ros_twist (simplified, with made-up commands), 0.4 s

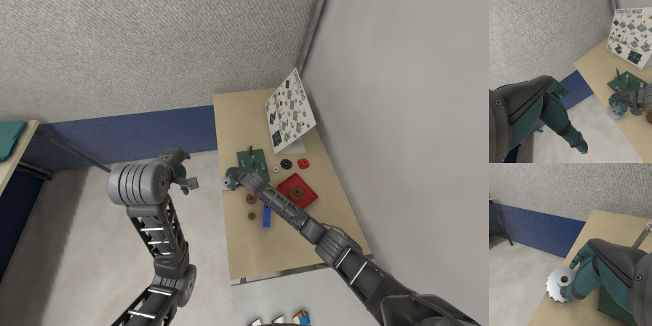R 541 32 38, -4 48 -88, 100 8 0, 27, tips 15 18 124, 15 76 125, 6 44 74, -10 40 66. L 451 140 380, 0 0 -100, -100 0 0, 96, tips 15 12 123, 21 -106 124, 4 -106 125, -13 -107 122. Base. Head -9 63. Camera 223 -9 847, 45 -7 -89, -15 -99 0

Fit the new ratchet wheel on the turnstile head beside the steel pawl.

right_twist: {linear: {x: 0.000, y: 0.006, z: -0.003}, angular: {x: 0.00, y: 0.00, z: 0.09}}
right_gripper: {position: 0.027}
right_thumb: {thumb_x: 0.000, thumb_y: 0.000, thumb_z: 0.000}
right_index: {index_x: 0.000, index_y: 0.000, index_z: 0.000}
right_middle: {middle_x: 0.000, middle_y: 0.000, middle_z: 0.000}
right_ring: {ring_x: 0.000, ring_y: 0.000, ring_z: 0.000}
left_twist: {linear: {x: 0.000, y: 0.000, z: 0.000}, angular: {x: 0.00, y: 0.00, z: 0.00}}
left_gripper: {position: 0.096}
left_thumb: {thumb_x: 0.000, thumb_y: 0.000, thumb_z: 0.000}
left_index: {index_x: 0.000, index_y: 0.000, index_z: 0.000}
left_middle: {middle_x: 0.000, middle_y: 0.000, middle_z: 0.000}
left_ring: {ring_x: 0.000, ring_y: 0.000, ring_z: 0.000}
cmd_vel: {linear: {x: 0.000, y: 0.000}, angular: {z: 0.000}}
head: {pan: 0.00, tilt: 0.00}
